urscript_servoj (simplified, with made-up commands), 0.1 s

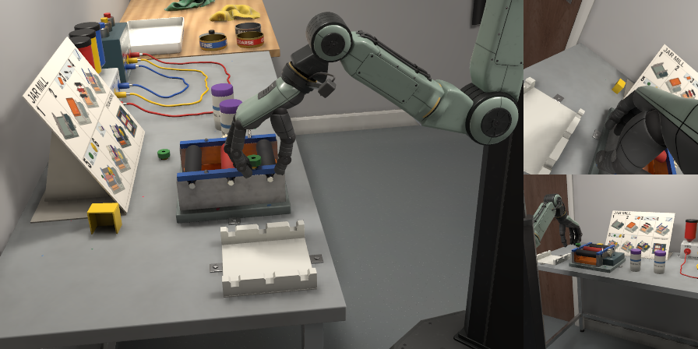R joints 36 3 124 -5 -90 7, 465 -284 121, 0 0 -100, 70 -71 0, 40, tips 20 27 149, 27 85 150, 5 86 150, -15 91 146. Torso joints 667. Base. Camera 1210 491 646, -62 -65 -45, -70 71 -5
servoj([0.6355, 0.0473, 2.1628, -0.0948, -1.5668, 0.1277])
rq_move(167)
set_thumb([0.020, 0.027, 0.149])
set_index([0.027, 0.085, 0.150])
set_middle([0.005, 0.086, 0.150])
set_ring([-0.015, 0.091, 0.146])
set_torso([0.667])
set_base([0.000, 0.000, 0.0000])

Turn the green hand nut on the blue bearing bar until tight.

servoj([0.7134, 0.0382, 2.1767, -0.0510, -1.5720, 0.0694])
set_ring([-0.016, 0.086, 0.146])
set_base([0.000, 0.000, 0.0002])
